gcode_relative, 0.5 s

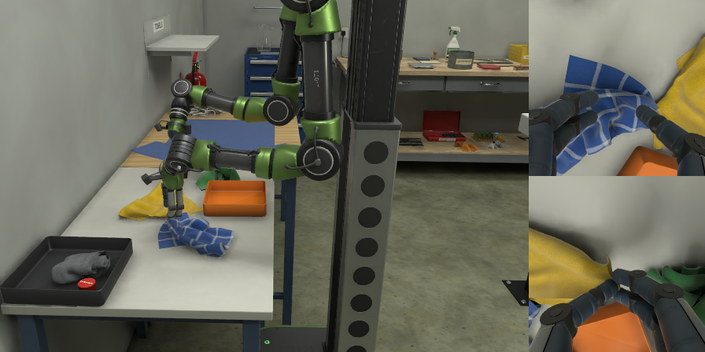R 459 -262 117, 0 -1 -100, -23 -97 1, 0, tips 0 -7 145, 12 4 147, -12 2 147. L 435 56 88, 15 -17 -97, 44 -87 22, 40, tips 0 29 145, 12 -28 146, -12 -28 146. Base. Camera 164 1305 686, 0 -93 -37, -100 -1 1

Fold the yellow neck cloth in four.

T2 G91 G1 X6.9 Y-90.2 Z-20.7 A-8.4 B-2.6 C9.9 S40.2
